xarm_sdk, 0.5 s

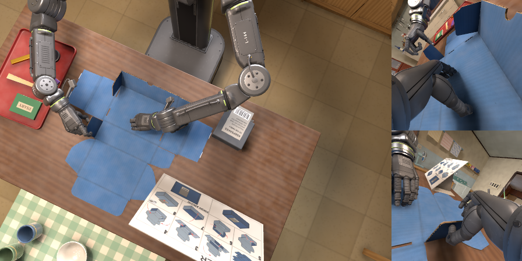R 639 -57 70, 7 53 -85, 60 65 46, 29, tips 13 11 91, 13 68 91, 5 37 62, -8 34 55, -18 32 50. L 529 106 13, 2 -2 -100, -30 95 -3, 81, tips 14 7 102, 18 -89 104, 3 -90 105, -11 -90 102, -24 -88 86. Base. Camera 608 341 1047, -12 -5 -99, -41 91 1
right.set_servo_cartesian([639.1, -57.4, 70.2, 151.6, -16.0, 145.6])
right.set_gripper_position(304)
right.move_thumb(12.6, 11.0, 90.7)
right.move_index(13.2, 68.1, 91.1)
right.move_middle(5.2, 36.7, 62.0)
right.move_ring(-8.0, 34.0, 55.3)
right.move_little(-17.8, 32.4, 49.7)
left.set_servo_cartesian([529.1, 105.7, 13.0, -178.4, 0.7, -162.4])
left.set_gripper_position(850)
left.move_thumb(13.6, 7.4, 102.0)
left.move_index(17.7, -89.1, 104.2)
left.move_middle(3.3, -90.0, 105.3)
left.move_ring(-10.5, -90.1, 102.1)
left.move_little(-23.7, -88.0, 85.7)
base.move(0.0, 0.0, 0.0)

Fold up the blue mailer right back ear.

right.set_servo_cartesian([640.4, 3.6, 49.3, 163.2, -8.3, 143.2])
right.set_gripper_position(301)
right.move_thumb(12.6, 11.0, 89.7)
right.move_index(13.2, 68.3, 91.1)
right.move_middle(5.2, 36.3, 61.7)
right.move_ring(-8.0, 33.5, 54.5)
right.move_little(-17.9, 32.5, 49.4)
left.set_servo_cartesian([528.4, 107.1, -0.4, -180.2, 0.0, -162.2])
left.move_thumb(16.1, 6.7, 102.5)
left.move_index(17.7, -89.0, 104.3)
left.move_middle(2.3, -85.0, 107.4)
left.move_little(-23.7, -87.9, 85.7)
base.move(0.0, 0.1, 0.0)
